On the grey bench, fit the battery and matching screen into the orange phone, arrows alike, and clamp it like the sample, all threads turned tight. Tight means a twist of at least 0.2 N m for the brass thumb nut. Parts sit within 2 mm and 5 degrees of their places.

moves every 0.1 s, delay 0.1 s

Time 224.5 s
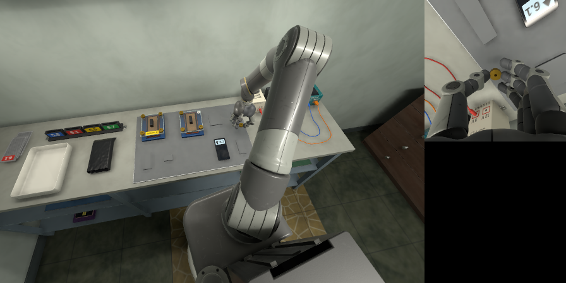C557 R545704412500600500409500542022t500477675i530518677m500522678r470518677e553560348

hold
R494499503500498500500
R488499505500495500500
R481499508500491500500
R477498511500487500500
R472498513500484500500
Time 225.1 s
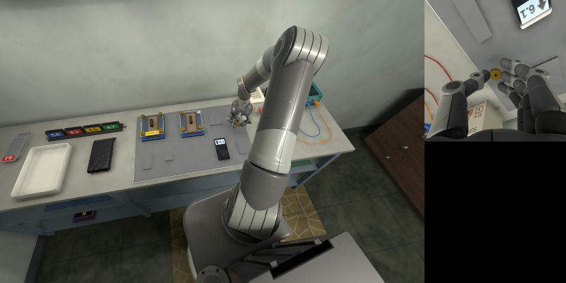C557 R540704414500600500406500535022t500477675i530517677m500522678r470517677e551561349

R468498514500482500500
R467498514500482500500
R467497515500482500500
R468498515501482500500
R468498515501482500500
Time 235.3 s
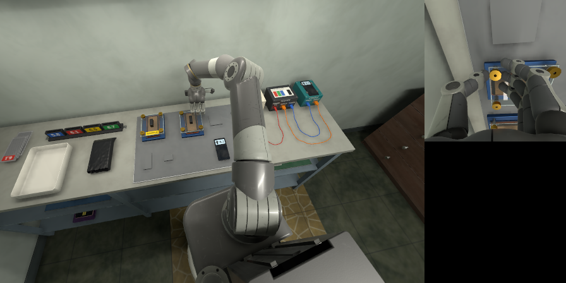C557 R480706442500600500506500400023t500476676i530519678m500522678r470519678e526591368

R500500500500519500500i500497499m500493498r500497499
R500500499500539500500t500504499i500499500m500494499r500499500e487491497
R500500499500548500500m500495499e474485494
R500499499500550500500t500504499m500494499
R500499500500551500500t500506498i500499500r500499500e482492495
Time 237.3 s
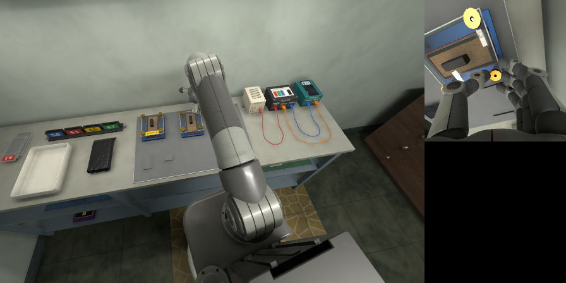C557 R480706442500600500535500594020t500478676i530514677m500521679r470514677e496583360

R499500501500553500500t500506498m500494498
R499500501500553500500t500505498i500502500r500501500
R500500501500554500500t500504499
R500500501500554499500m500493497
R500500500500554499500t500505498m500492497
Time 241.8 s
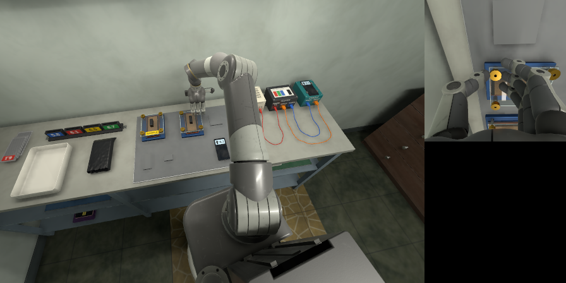C557 R480706442500600500510500400023t500477676i530520678m500523678r470520678e520587366

R500500499500510500500t500508497
R500499499500531500500t500508497i500498499m500493498
R500499499500546500500i500498500r500498500
R500499499500551500500
R500499499500551500500i500499500
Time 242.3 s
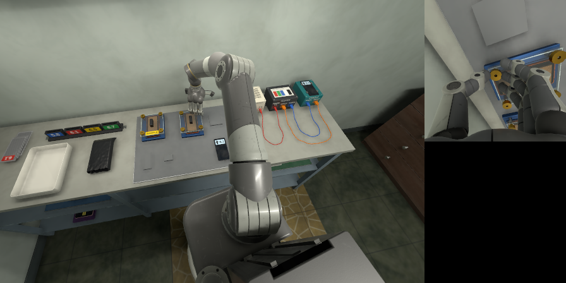C557 R480706442500600500470500405021t500478675i530518677m500522678r470518677e518586366

R499499499500552500500e493497498
R499499499500552500500t500508498i500499500
R499499499500552500500m500493498
R499499499500552500500
R498499499501552500500m500492498r500499500
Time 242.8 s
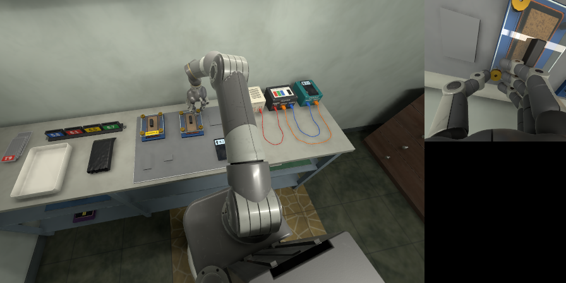C557 R480706442500600500404500473021t500478675i530516677m500522678r470517677e513585365

R499499500501551500500t500509497
R498499500500551500500
R498500500500552500500i500499500
R499499500500552500500
R498499501500551500500
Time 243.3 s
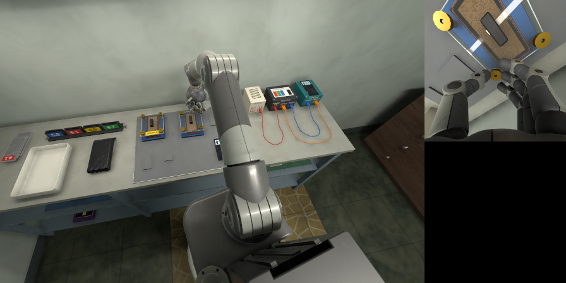C557 R480706442501600500424501565020t500478676i530516677m500522678r470516677e506583363

R498500501501551500500
R499499501501552500500m500492498
R499499501500552500500
R499499501500551500500
R499499501501551500500
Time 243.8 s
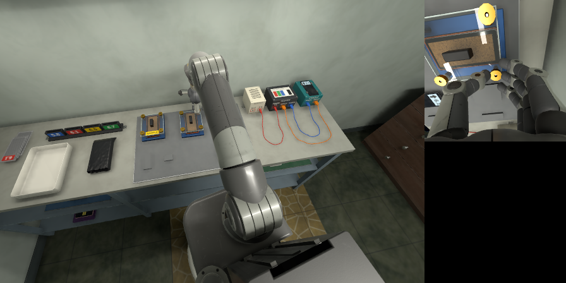C557 R480706441500600499513500599021t500478676i530515677m500522678r470516677e498583361

R500499501501552500500
R500499501500552500500
R500500502500551500500
R500500501501551500500t500508498m500491497
R501499501501551500500
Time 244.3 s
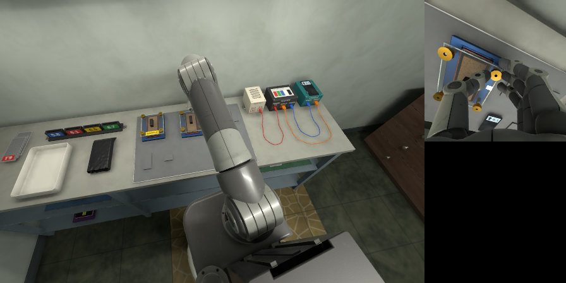C557 R480706442500600500594500535020t500479676i530515677m500523679r470516677e488585358

R501499501500550500500t500507498
R501500501500551500500t500506498i500501500m500492498
R501500500500551500500t500505498m500493498r500501500
R501499500500551500500t500503499m500496499
R501500500500551500500t500501500i500499500m500499500r500499500
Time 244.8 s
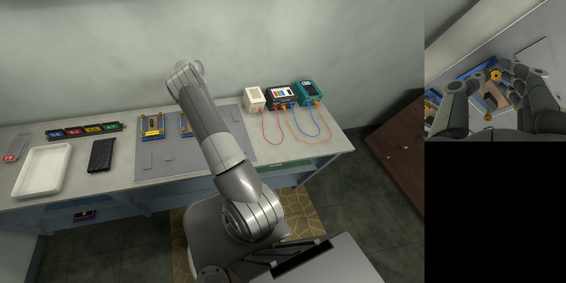C557 R480706442500600500581500441021t500479676i530516677m500523679r470516677e481589355

R501500500500541500500t500499500i500501500m500501500r500501500
R500500499500520500500t500498500i500502500m500503500r500503500
R500500499500495500500t500496499i500504500m500504499r500505500
R500500500500470499500t500495499i500507500m500504499r500506500
R500500500500454500500i500507501m500501500r500505501
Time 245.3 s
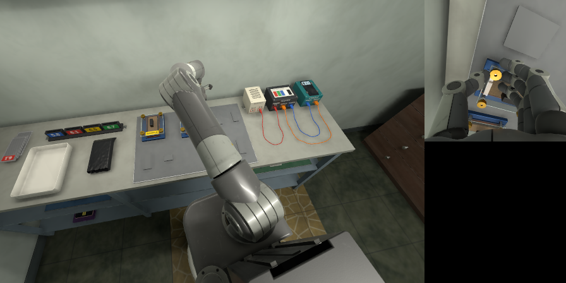C557 R480706442500600500555500417027t500475676i530518677m500526678r470520677e479590354

R500500500500449500500m500499500r500504501
R500499500500450500500t500499500i500503501r500503501
R500499500500450500500
R500500500500450500500
R500500500500449500500i500501500
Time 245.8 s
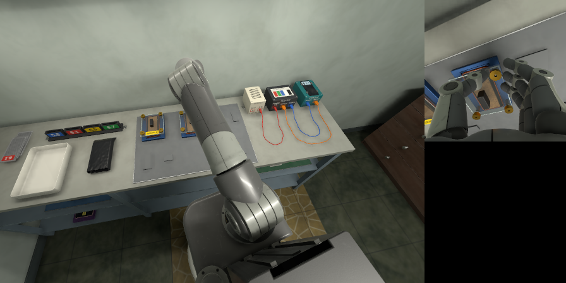C557 R480706442500600500599500488031t500472676i530525678m500526678r470525678e485586357

R501500500500449500500
R500499500500450500500
R500499500500450500500
R500500500499450500500
R500500500499450500500
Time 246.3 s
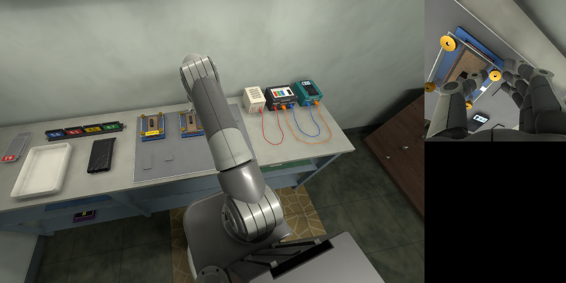C557 R480706442500600500557499582031t500472676i530525678m500526678r470525678e495584360

R500500499500450500500
R500500499500450500500
R500500500500450500500
R501500501500450500500
R500500500500450500500
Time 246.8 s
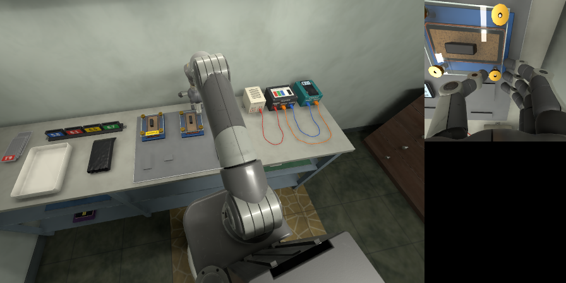C557 R480706442500600500464500593031t500472676i530525678m500526678r470525678e503583362

R500500499500450500500
R500500500499450500500
R500500500499449500500
R500500500500449500500
R501500499500450500500
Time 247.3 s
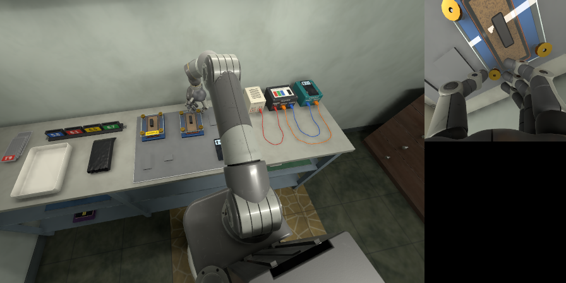C557 R480706442500600500405500532031t500472676i530525678m500526678r470525678e509584364

R500500500500450500500
R500500500500450500500
R500500499500450500500
R500500500500449500500
R500500501500449500500
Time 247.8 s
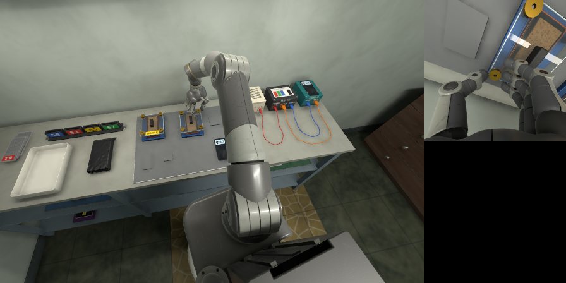C557 R480706442500600500427500432031t500472676i530525678m500526678r470525678e517585366

R500500500500450500500t500504500i500496500m500494499r500495500
R500500500500450500500
R500500500500459500500t500504500i500496500m500495500
R500500500500480500500t500504500i500496500m500501500r500497500
Rt500501500i500501500m500499500r500499500
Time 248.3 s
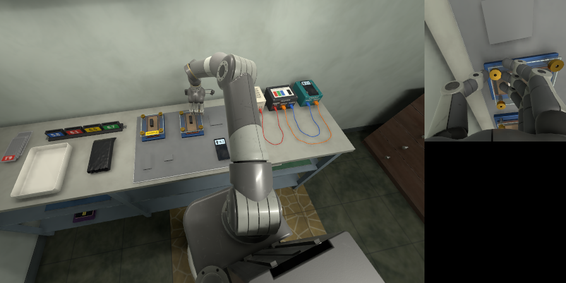C557 R480706442500600500503500400024t500476676i530521678m500523678r470520678e521587367

R500500500500500500500t500504499i500499500m500496499r500499500
Rt500507497i500498499m500494498r500497499
Rt500508497i500497499m500494498
R500500500500510500500t500509497i500496499m500493498r500496499
R500500499500530500500t500506498r500498499
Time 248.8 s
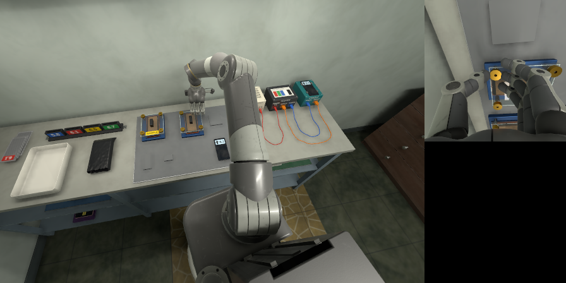C557 R480706442500600500502500400022t500477675i530519677m500523678r470517677e520587366

R500500499500545500500t500507498
R500500499500550500500m500493498r500499500
R500499499500551500500m500492498
R500500499500551500500r500499500
R499500499500551500500t500508498i500499500
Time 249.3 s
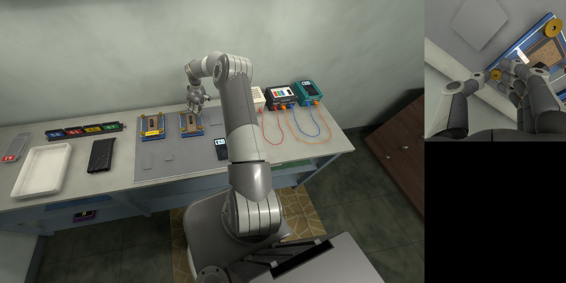C557 R480706442500600500432500427021t500478675i530517677m500522678r470516677e516585365

R499499499500551500500
R499500499500551500500r500499500
R499500500500550500500i500499500m500492498
R499500500500550500500
R499500500500551500500
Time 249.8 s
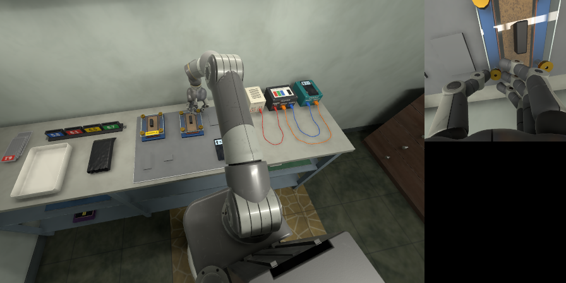C557 R480706442500600500403500526021t500478676i530516677m500522678r470514677e508584364

R498500500500550500500e490498496
R498500500500550500500t500509497m500491497r500499500
R499500500500551500500
R499500500501551500500
R499500501501550500500t500508497
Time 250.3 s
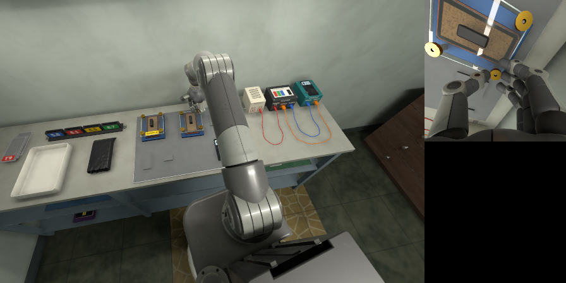C557 R480706442500600499458501591021t500478676i530515677m500522678r470514677e503583362

R499500501500550500500m500492498
R499500501500550500500
R499500501501550500500
R499500501501551500500
R500500501500551500500t500507498r500501500
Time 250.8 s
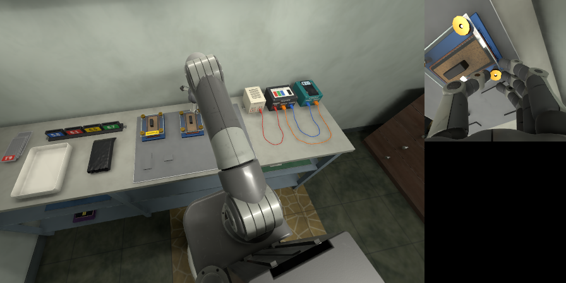C557 R480706442500600500560500580021t500478675i530515677m500522679r470513677e493584359

R500500501500550500500m500491497
R500500501500550500500
R500500501500551500500
R500500501500550500500
R500500500500550500500
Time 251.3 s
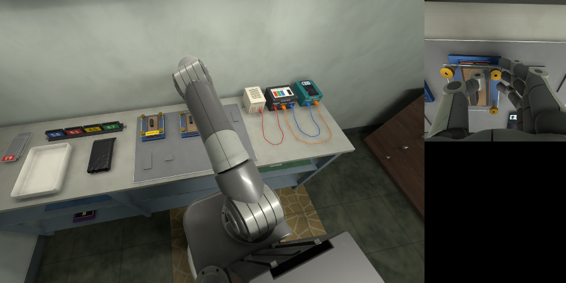C557 R480706442500600500600500504020t500478676i530515677m500522679r470514677e487586357

R501500500500550500500
R501500500500551499500t500503499m500495498
R500500500500551499500t500501500m500499500
R500500500500540500500t500499500i500502500m500502500r500501500
R500500499500520500500t500497500i500503500m500503500r500503500
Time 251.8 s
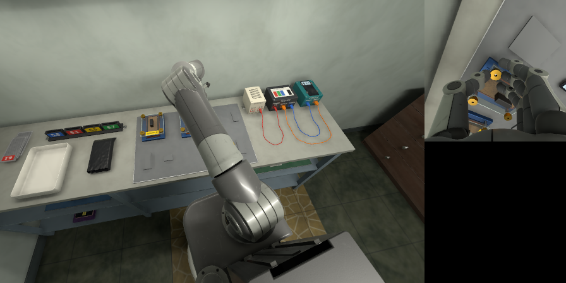C557 R480706442500600500559500419022t500478676i530515677m500523679r470514677e479591355

R501500499500495500500t500496500i500505500m500504500r500505500
R501500500500470500500t500495500i500506501r500508501
R500500500500454500500t500496500i500506501m500501500r500507501
R500500500500449500500t500498500i500505501m500499499r500506501
R500499500500449500500
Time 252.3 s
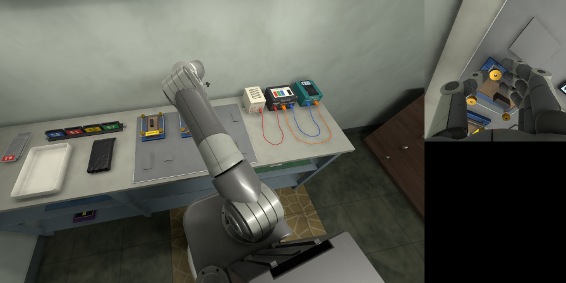C557 R480706442500600500576500435031t500473676i530522677m500527679r470521677e481589355

R500499500500450500500i500502501
R500500500500450500500
R500500500500450500500i500501500
R501500500500450500500r500501500
R500500500500450500500
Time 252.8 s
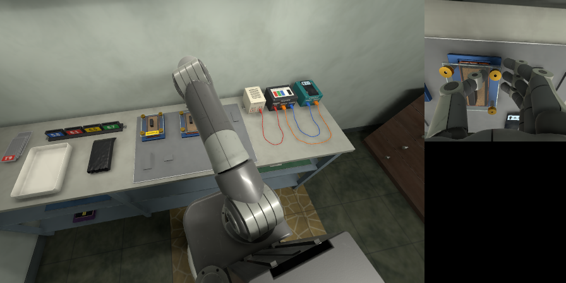C557 R480706442501600500593499536030t500472676i530525678m500526678r470525678e490585358

R500499500500450500500
R500499500499449500500
R500500500499449500500
R500501500500450500500
R500500499500450500500
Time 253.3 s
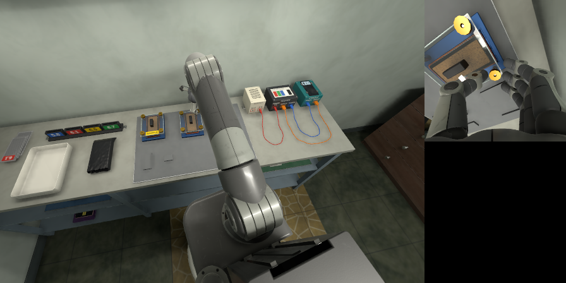C557 R480706442501600500531500595030t500472676i530525678m500526678r470525678e496584360

R500500499500450500500
R500500500500450500500
R500500500499450500500
R500499500499450500500
R501500500500450500500
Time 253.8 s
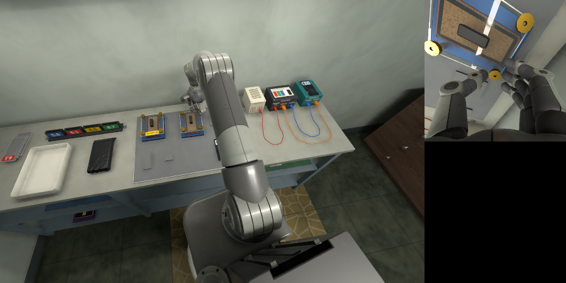C557 R480706442500600500439500579030t500472676i530525678m500526678r470525678e504583362

R501500500500450500500
R500500500500450500500
R500500500500449500500
R500500500499449500500
R500500500499450500500
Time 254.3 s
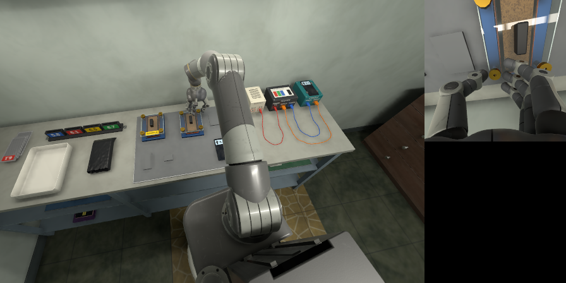C557 R480706442500600500401500483030t500472676i530525678m500526678r470525678e513584365

R500501500500450500500
R500500500500450500500
R500499500500450500500
R500500500500450500500t500505500i500496500m500495500r500496500
R500501500500450500500
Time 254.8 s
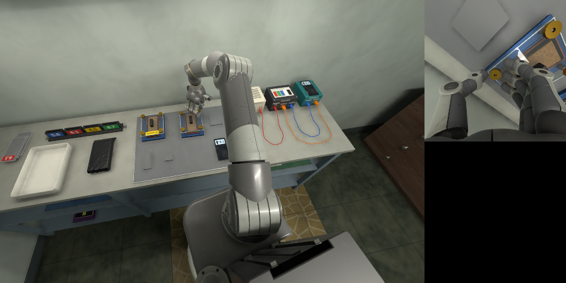C557 R480706442500600500449500414030t500472676i530525678m500526678r470525678e517586366

R499500499500459500500t500505500i500496500m500495500r500496500
R500499500500480500500t500504500i500496500m500499500r500496500
R500500500500495500500t500503499i500499500m500498499r500500499
Rt500506497i500499499m500496498r500499499
Rt500509496i500498499m500493498r500498499
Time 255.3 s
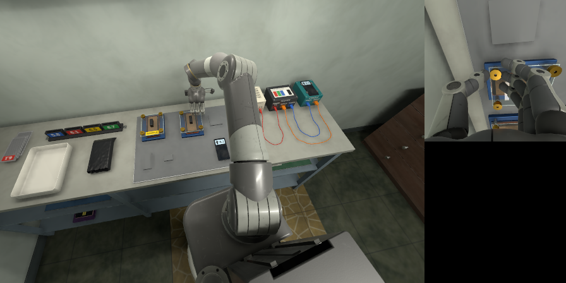C557 R480706442500600500504500400023t500477676i530520678m500523678r470520677e520587366

R500500499500510500500
R500499499500530500500i500498499
R500499499500545500500m500493498r500498500
R500499499500551500500
R500499499500551500500i500499500
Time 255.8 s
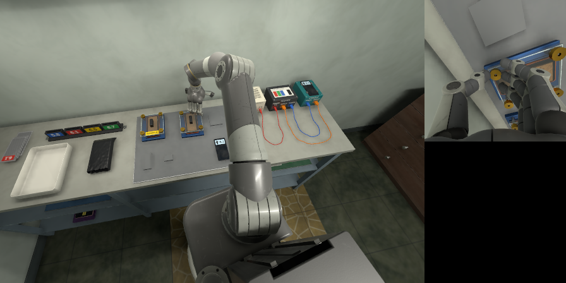C557 R480706442501600500465500406021t500478675i530518676m500522678r470518677e518586366

R500500499500551500500t500508498
R499499499500551500500e493497498
R499499499500551500500
R499500499500551500500i500499500m500493498
R499499500501551500500t500508497m500492498r500499500
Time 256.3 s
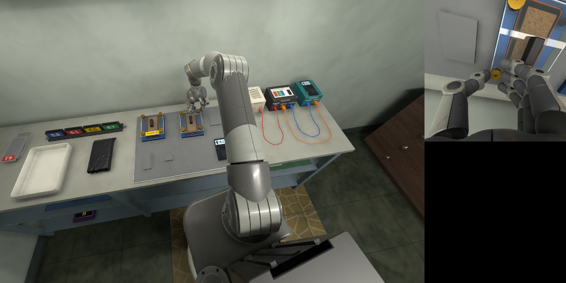C557 R480706442500600500403500477021t500478675i530517676m500522678r470517677e513585365

R499499500501551500500
R498500500500550500500
R498500500500550501500
R499499500500550501500t500509497
R499499500500551500500
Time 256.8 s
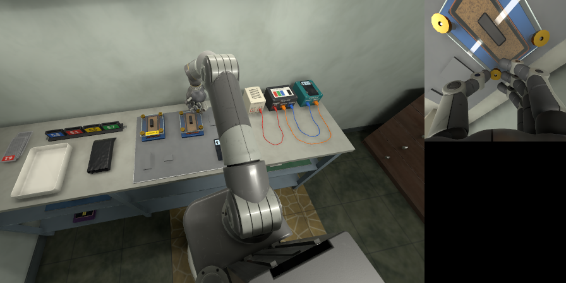C557 R480706442500600500427500568020t500478675i530516676m500522678r470517677e506583363

R499500501500551500500
R499500501501550500500
R499499501501550500500m500492497
R499499501500550500500
R499500501500550500500
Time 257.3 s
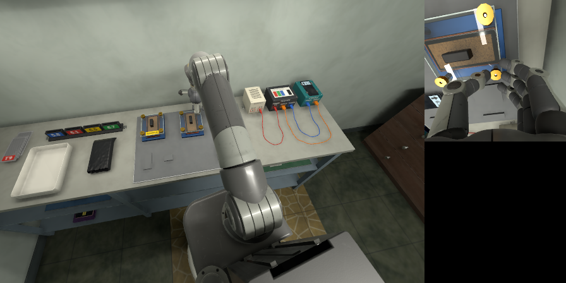C557 R480706441500600500515500599020t500479675i530516676m500522679r470517677e499583361

R500500502500551500500
R500499501500551500500
R500499501500550500500
R500500501501550499500
R501499501501551499500
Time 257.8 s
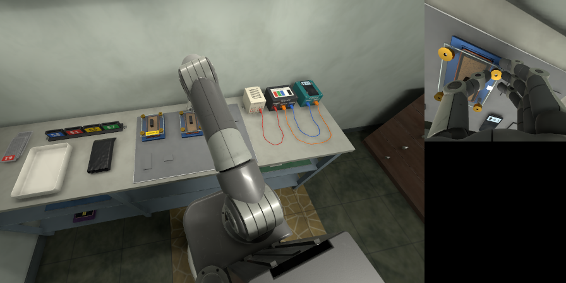C557 R480706442500600500594500534020t500479675i530516676m500523678r470516677e489585358

R501499501500551500500
R501500500500550500500t500504499m500494499
R501500500500550500500t500501500m500499500
R501500500500541500500t500498500i500502500m500501500r500502500
R501501500500521500500t500497499i500503500m500502499r500503500
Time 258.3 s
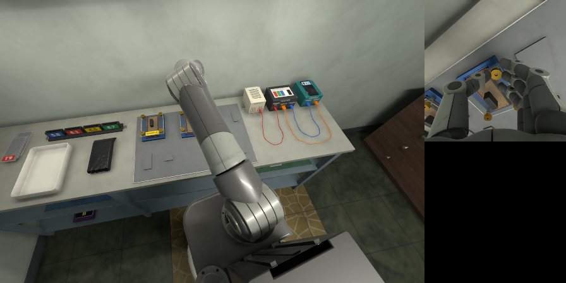C557 R480706442500600500586500449022t500479676i530516676m500524679r470516677e483588356

R501501500t500497499i500505500m500503499r500505500
R501499500t500497500m500503500
R500495500m500501500
R500490500t500498500i500502500r500502500
R500486500t500498500i500503501m500499500r500503501
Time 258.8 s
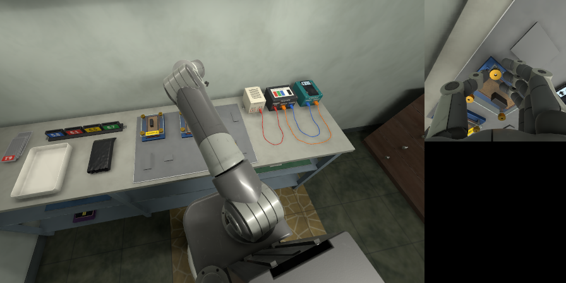C557 R480705442500600500575500434029t500475675i530521676m500527678r470521677e481588355

R500484500i500503501r500503501
R500486500i500503501r500503501
Rt500499501i500502501
hold
R499500500
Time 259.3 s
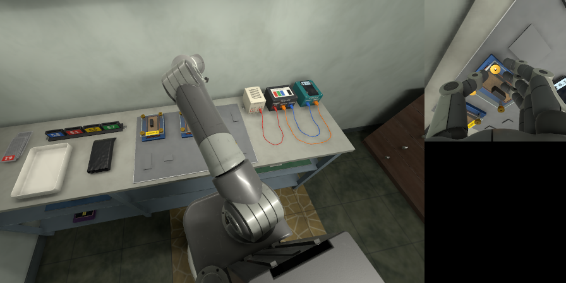C557 R480699442500600500575500434030t500473676i530525678m500526678r470525678e481584354

hold
hold
hold
hold
Rt500497501i500504501m500502501r500504502
Rt500483505i500524506m500516504r500519504
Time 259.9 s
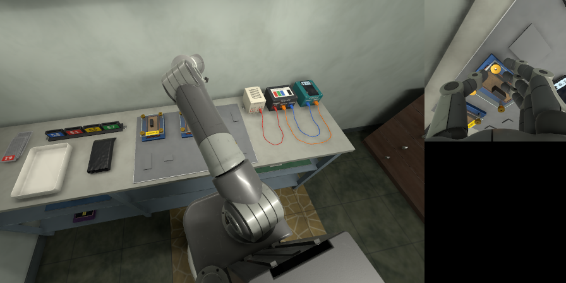C557 R480698442500600500575500434031t500472676i530525678m500526678r470525678e481584354

Rt500460506i500564500m500538505r500552503
Rt500446501i500576489m500549501r500582486
Rt500451496i500571475m500545496r500576477
Rt500470494i500541478m500531494r500541482
Rt500483495i500521485m500516496r500516489
